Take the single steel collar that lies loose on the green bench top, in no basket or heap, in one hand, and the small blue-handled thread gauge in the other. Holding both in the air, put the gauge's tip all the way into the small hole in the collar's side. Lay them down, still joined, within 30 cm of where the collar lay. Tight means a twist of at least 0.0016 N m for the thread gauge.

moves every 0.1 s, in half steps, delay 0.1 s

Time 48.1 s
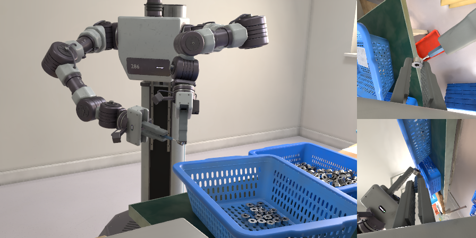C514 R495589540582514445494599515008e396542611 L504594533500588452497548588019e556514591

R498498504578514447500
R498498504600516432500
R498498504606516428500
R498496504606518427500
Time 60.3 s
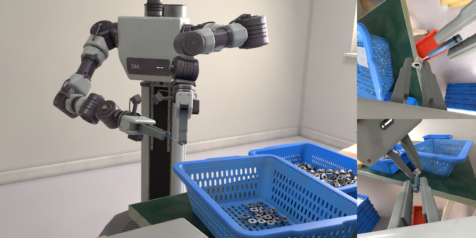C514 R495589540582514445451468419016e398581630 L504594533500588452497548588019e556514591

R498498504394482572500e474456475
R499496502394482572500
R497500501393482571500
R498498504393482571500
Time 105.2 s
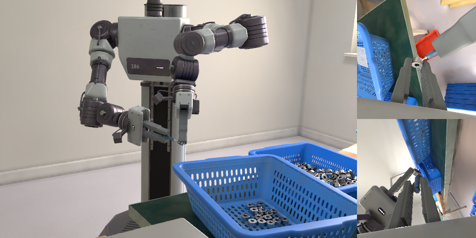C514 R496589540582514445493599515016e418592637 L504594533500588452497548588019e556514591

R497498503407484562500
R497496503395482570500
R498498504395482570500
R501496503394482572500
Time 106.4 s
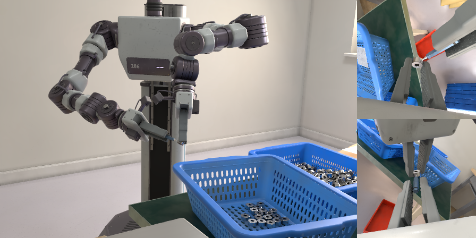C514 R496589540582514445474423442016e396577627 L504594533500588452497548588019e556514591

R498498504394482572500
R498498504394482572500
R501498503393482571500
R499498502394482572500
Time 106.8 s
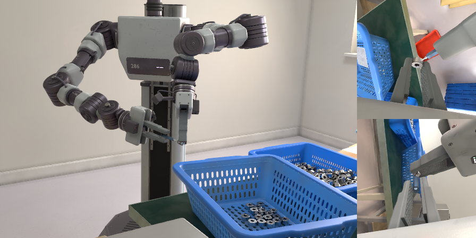C514 R496589540582514445523403510016e392569624 L504594533500588452497548588019e556514591

R499498502394482572500e498452475
R498496504394482572500
R498498504395482570500
R498498504395482570500
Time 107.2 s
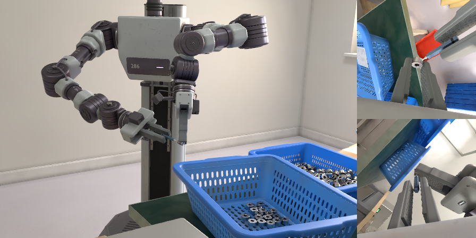C514 R496589540582514445553447566016e391560619 L504594533500588452497548588019e556514591

R499498502393482571500
R499498502392482573500
R499498502394482573500e519452478
R499498502394482572500
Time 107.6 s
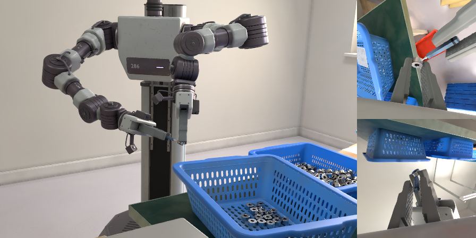C514 R496589540582513445549532581016e392552615 L504594533500588452497548588019e556514591

R499496502394482572500
R498498504393482571500
R498498504417486555500
R498498504457492529500
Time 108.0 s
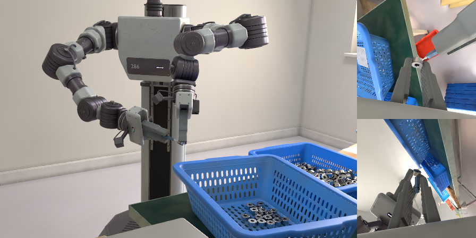C514 R496589540582514445502596527016e396543611 L504594533500588452497548588019e556514591

hold
hold
R499498502
R499498502500500500492
hold
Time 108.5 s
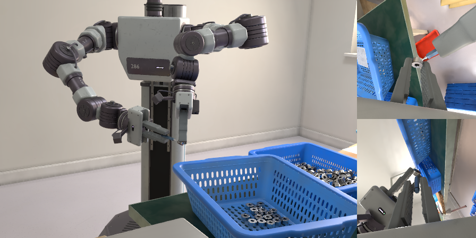C514 R496589540583514445494599516016e397542611 L504594533500588452497548588019e556514591

hold
hold
R498498504507502494500
R498498504541508472500
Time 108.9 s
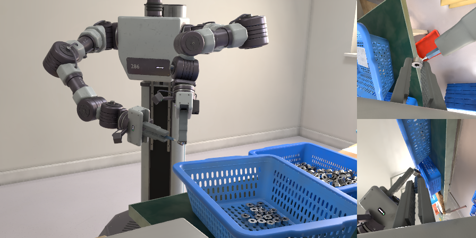C514 R496589540583514445494598516008e397542611 L504594533500588452497548588019e556514591

R498498504578514447500e487530510
R498498504600516432496
R499498502603518429500
R499498502606518428500
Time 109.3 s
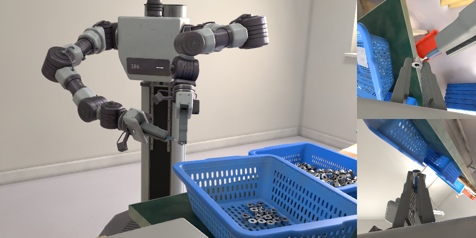C514 R496589540582514445530572563007e395546612 L504594533500588452497548588019e556514591

R498498504606518428509
R498498504606518427500
R498496504606518427500
R499496502606518428500e499538517
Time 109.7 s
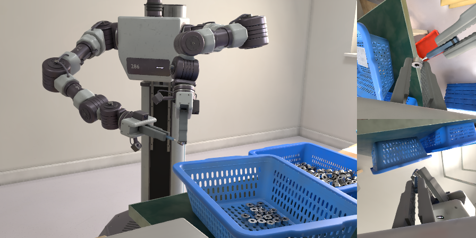C514 R496589540582514445557492582008e391555617 L504594533500588452497548588019e556514591

R499496502606518428500
R499498502606518428500
R499498502606518428500
R497498501604518428500
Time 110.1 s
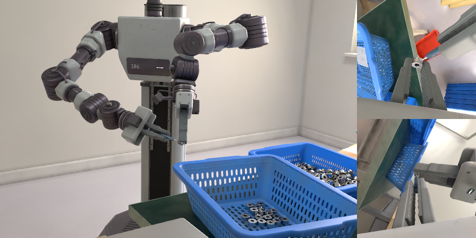C514 R496589540582514445541417539008e391564620 L504594533500588452497548588019e556514591

R497496501604518428500
R499498502606518428500
R499496502605518430500e521534516
R499498502606518428500
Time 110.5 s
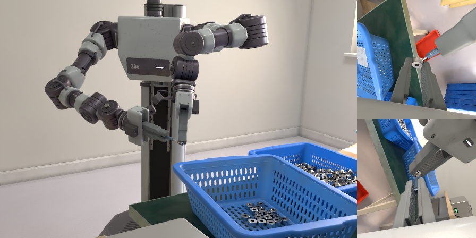C514 R496589540582514445495406467008e393573625 L504594533500588452497548588019e556514591

R499498502606518427500
R499498502606518427500
R499498502605518430500
R498498504606518428500e531526514
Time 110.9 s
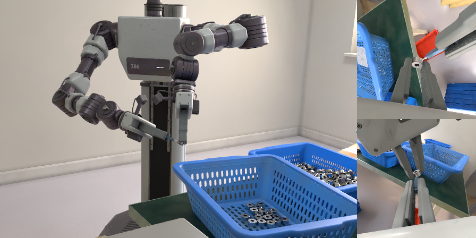C514 R496589540582514445452465419008e398580629 L504594533500588452497548588019e556514591

R498498504606518428500
R499498502606518428500
R499496502606518428500
R499496502606518428500
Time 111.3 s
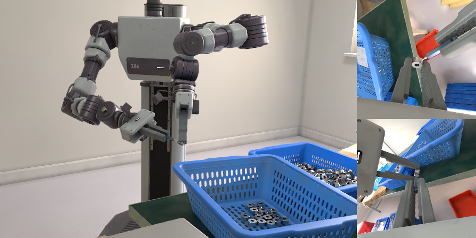C514 R496589540582514445445541427008e405586633 L504594533500588452497548588019e556514591

R499496502604518428500
R499496502604518428500
R498498504600516432500
R498498504566510455500
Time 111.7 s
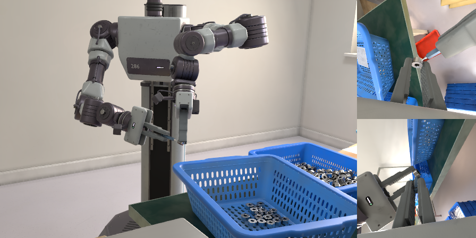C514 R496589539582514445481598496008e414590636 L504594533500588452497548588019e556514591

hold
R499496502503502497500
hold
hold
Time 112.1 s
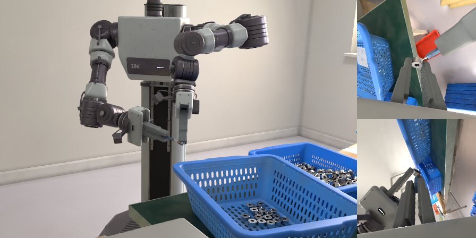C514 R496589539582514445494599516008e418591637 L504594533500588452497548588019e556514591

hold
R498498504500500500510
R498498504500500500508
hold
hold
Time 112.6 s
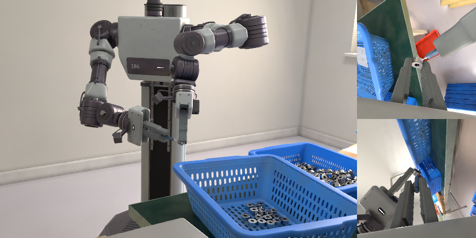C514 R496589540582514445494598516012e418591637 L504594533500588452497548588019e556514591

R499498502477496514500
R499498502438490541500
R497498501407484562500
R498496504395482570500
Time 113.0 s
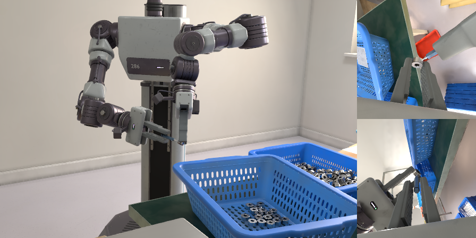C514 R496589540582514445477597490016e416591636 L504594533500588452497548588019e556514591

R498496504393482571500e450474480
R498498504394482572500
R497498503394484572500
R499498502394484572500
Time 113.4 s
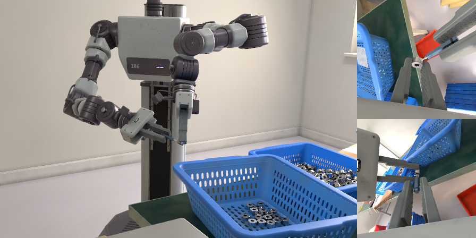C514 R496589539583514445445544429016e406587633 L504594533500588452497548588019e556514591

R499498502394482572500
R499498502392482573500
R498498504394482572500
R498498504395482570500
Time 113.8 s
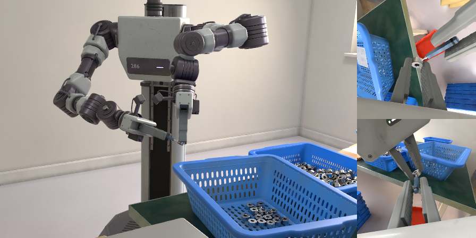C514 R496589539582514445451467419016e399581630 L504594533500588452497548588019e556514591

R498496504394482572500
R498498504394482572500e478456475
R499498502394482572500
R497498501393482571500
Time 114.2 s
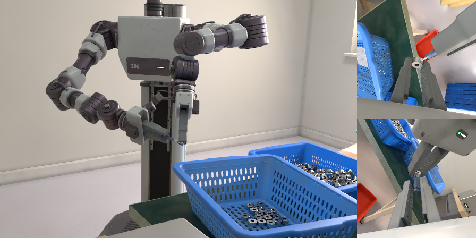C514 R496589540582514445499404473016e394574626 L504594533500588452497548588019e556514591

R498498504393482571500
R498498504395482570500
R498498504394482572500
R499498502394482572500e502452475
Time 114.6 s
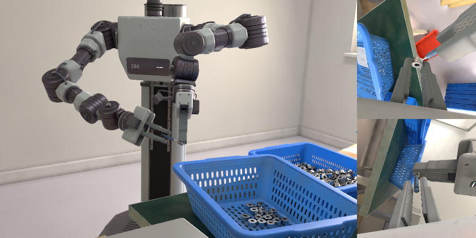C514 R496589540582514445543422545016e391565621 L504594533500588452497548588019e556514591

R499498502393482571500
R499496502392482573500
R498498504394484572500
R500496504394482572500
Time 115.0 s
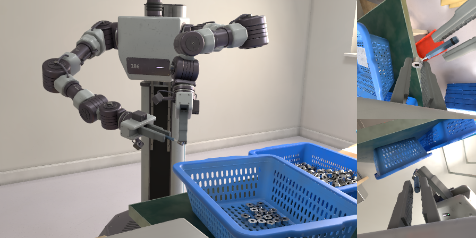C514 R496589539582514445556500583016e391556617 L504594533500588452497548588019e556514591

R501498503395482570500
R499498502393482571500e524460480
R499500502393482571500
R499496502394482572500
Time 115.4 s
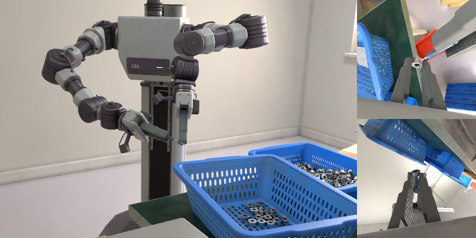C514 R496589540582513445526577558016e394548613 L504594533500588452497548588019e556514591

R498496504419486556500
R497498503456494531500
R498500504
hold
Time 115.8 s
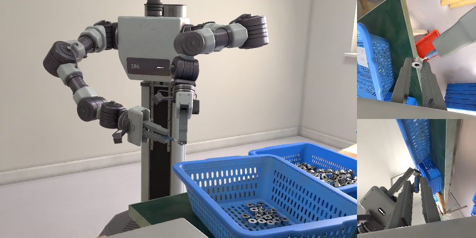C514 R496589540582514445494599516016e398541611 L504594533500588452497548588019e556514591

hold
R499498502501500498484
hold
hold
hold
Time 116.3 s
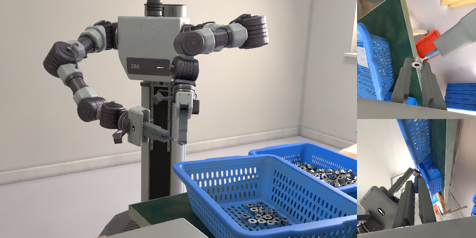C514 R496589539582514445495599516008e398542611 L504594533500588452497548588019e556514591

hold
hold
R498498504521504487500
R498498504559510460500
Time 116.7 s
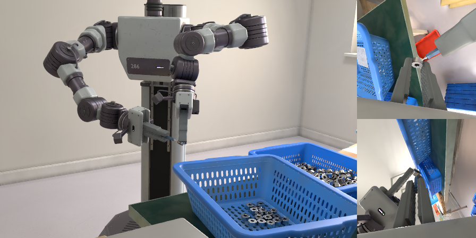C514 R496589539582514445495598517007e398542611 L504594533500588452497548588019e556514591

R498498504588514438500
R498498504600516430500e482540516
R498498504602518431500
R498496504602518431500
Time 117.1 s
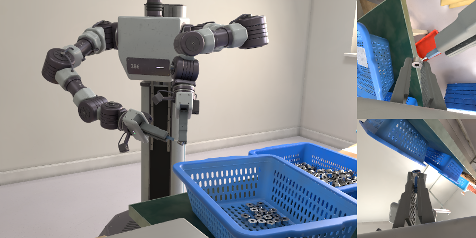C514 R496589539582514445534566567007e394547613 L504594533500588452497548588019e556514591

R498496504602516431500
R498498504600516430500
R498498504600518430500
R498498504602518431500
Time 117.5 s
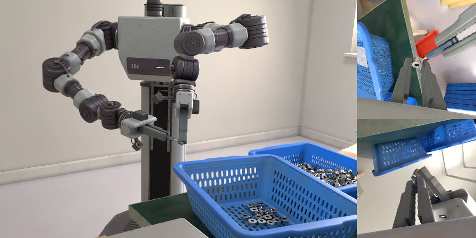C514 R496589539582514445557487581007e391556617 L504594533500588452497548588019e556514591

R499498502603516429500e504538517
R498498504603516429500
R498498504600516430500
R498496504600516432500
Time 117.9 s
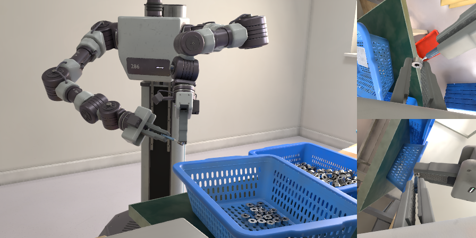C514 R496589539582514445540416537007e391564621 L504594533500588452497548588019e556514591

R498496504600516430500
R498496504603516429500
R498498504602516431500
R498498504602516431500e521532516
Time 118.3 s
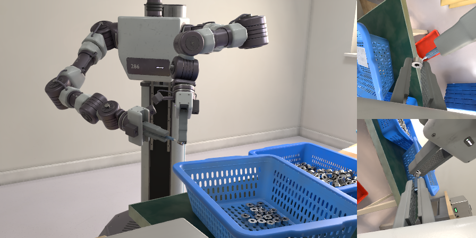C514 R496589539582514445495405468007e393573625 L504594533500588452497548588019e556514591

R498498504602518431500
R498498504600518430500
R498496504600516430500
R499496502600516430500
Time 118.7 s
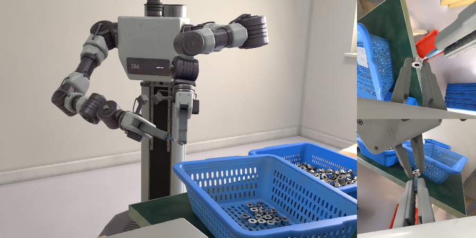C514 R496589539582514445457452424007e398580629 L504594533500588452497548588019e556514591

R499496502600516430500
R498498504603518429500
R498498504600518430500e536520512
R498496504600518430500
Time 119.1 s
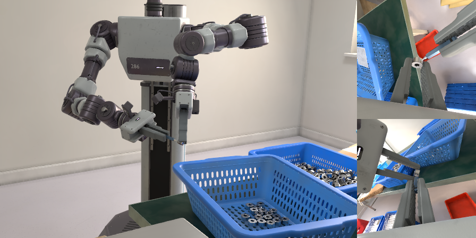C514 R496589539582514445445544429007e405586632 L504594533500588452498548588019e556514591

R499496502600518430500
R499498502600516430500
R498498504587514440500
R498498504563512456500
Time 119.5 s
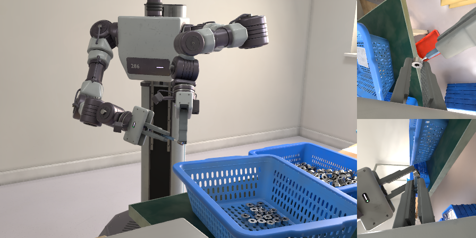C514 R496589539583514445475596487007e413590635 L504594533500588452497548588019e556514591

R498496504544508469500
R498496504535506474500
R499496502526504481500
R498498504513502490500
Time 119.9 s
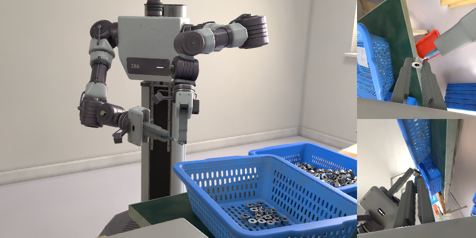C514 R496589539582514445496598519007e418591637 L504594533500588452497548588019e556514591

R498496504503500497500
hold
hold
R498496504500500500511
hold
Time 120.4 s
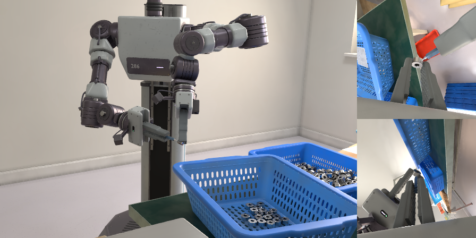C514 R496589539582514445499597522007e419591637 L504594533500588453497547588019e556514591

hold
hold
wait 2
R496498505
R490496509
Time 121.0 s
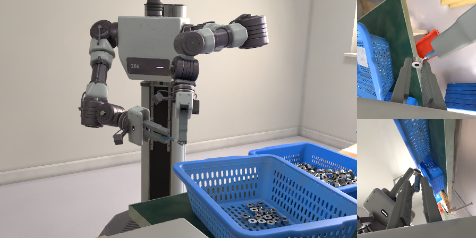C514 R496589540582514445499597523018e419592637 L504594533500588452497548588019e556514591

R478494515500500500503
R466494522
R457492529500500500516
R454490535 L502498501
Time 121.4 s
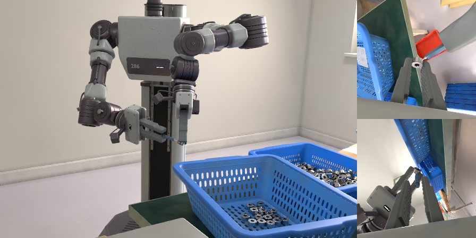C514 R494589541582514445499597523021e417593639 L504594533500588452497548588019e556514591

R454488535498500499524 L507498499
R452490534 L511500494
R455492533500500500522 L517500492500502500500
R459492530 L521502487500508496500
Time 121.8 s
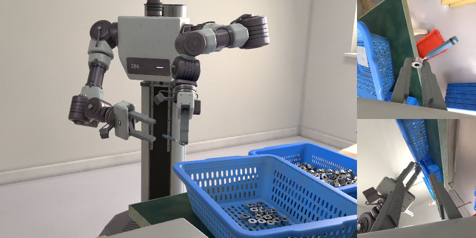C514 R483587548582514444499598522049e410597644 L506594532500588452497548588019e557514591

R465492524500498500516 L528502486500520491500
R475494517 L532502486500536485500
R486496511 L539502486499554478500e530496515
L540504489498570471500e531490518
